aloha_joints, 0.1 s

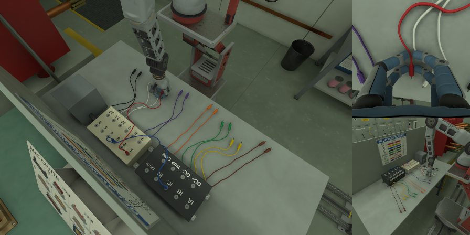R joints -15 62 133 0 -15 88, 476 85 14, 1 0 -100, 30 -96 0, 6, tips 18 -11 146, 18 11 145, -18 13 146, -18 -13 146. Torso joints 591. Base. Camera 862 500 830, -36 -28 -89, -64 77 1
[-0.256, 1.075, 2.326, -0.002, -0.268, 1.528, 0.05, 0.018, -0.011, 0.146, 0.018, 0.011, 0.145, -0.018, 0.013, 0.146, -0.018, -0.013, 0.146, 0.591, 0.000, 0.000, 0.000]

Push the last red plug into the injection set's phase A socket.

[-0.257, 1.109, 2.305, 0.005, -0.276, 1.523, 0.05, 0.018, -0.007, 0.147, 0.018, 0.014, 0.147, -0.018, 0.015, 0.146, -0.018, -0.014, 0.146, 0.591, 0.000, 0.000, 0.000]
